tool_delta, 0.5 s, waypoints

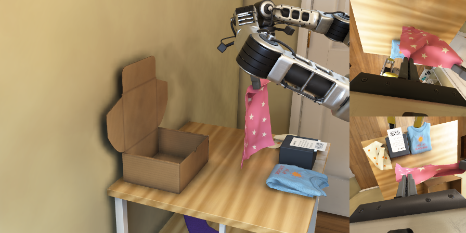R 313 343 1380, 10 98 -20, -41 -14 -90, 2. L 249 344 1238, 22 97 5, 41 -14 90, 2. Base. Camera 652, 0 34 94, 100 0 0

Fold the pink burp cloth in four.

R529503485500528500498 L471502485500472500498 B500500500
